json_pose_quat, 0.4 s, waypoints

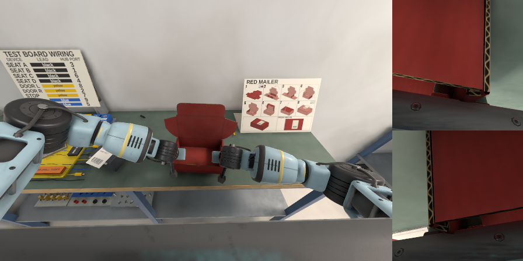R 477 -136 24, 56 -5 -83, 9 100 0, 10. L 498 87 20, 52 -5 -86, 8 100 0, 10. Base. Head -1 45. Camera 97 -2 590, 71 -2 -70, -2 -100 0
{"right": {"position": [0.477, -0.136, 0.024], "rotation": [0.293, 0.045, 0.955, -0.013], "gripper": 0.010}, "left": {"position": [0.498, 0.087, 0.020], "rotation": [0.269, 0.040, 0.962, -0.013], "gripper": 0.010}, "base": [0.000, 0.000, 0.000], "head": [-0.022, 0.784]}

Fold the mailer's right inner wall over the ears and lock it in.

{"right": {"position": [0.479, -0.136, 0.020], "rotation": [0.286, 0.045, 0.957, -0.012], "gripper": 0.009}, "left": {"position": [0.501, 0.087, 0.018], "gripper": 0.009}, "head": [-0.024, 0.784]}
